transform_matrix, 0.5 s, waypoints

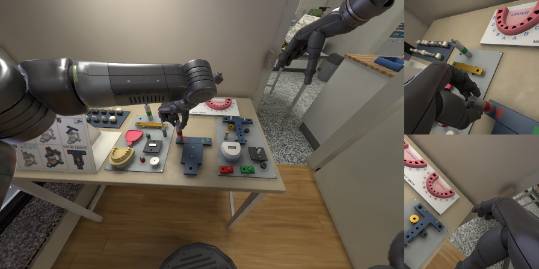R 506 -358 1107, 0 0 -100, 100 0 0, 96, tips 15 -12 123, 21 106 124, 4 106 125, -13 107 122, -28 104 102. L 542 -22 921, 0 0 -100, -79 -62 0, 14, tips 16 -31 124, 24 -59 126, 6 -62 125, -10 -40 63, -21 -39 57. Base. Camera 171 -21 1250, 67 -16 -72, -20 -98 3
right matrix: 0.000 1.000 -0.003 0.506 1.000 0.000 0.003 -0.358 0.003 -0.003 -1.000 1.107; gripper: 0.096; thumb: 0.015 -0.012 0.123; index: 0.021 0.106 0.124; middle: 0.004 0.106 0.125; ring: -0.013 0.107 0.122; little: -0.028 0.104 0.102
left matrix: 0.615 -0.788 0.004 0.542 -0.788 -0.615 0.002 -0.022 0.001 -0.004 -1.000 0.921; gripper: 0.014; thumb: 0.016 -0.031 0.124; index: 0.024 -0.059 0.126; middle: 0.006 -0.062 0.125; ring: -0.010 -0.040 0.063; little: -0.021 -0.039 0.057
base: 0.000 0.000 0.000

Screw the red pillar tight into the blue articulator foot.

right matrix: 0.001 1.000 -0.003 0.507 1.000 -0.001 0.003 -0.358 0.003 -0.003 -1.000 1.106
left matrix: -0.451 -0.892 -0.007 0.541 -0.892 0.451 0.001 -0.020 0.003 0.006 -1.000 0.920; gripper: 0.000; thumb: 0.014 -0.045 0.120; index: 0.022 -0.051 0.123; middle: 0.006 -0.054 0.122; ring: -0.010 -0.040 0.059; little: -0.021 -0.040 0.054
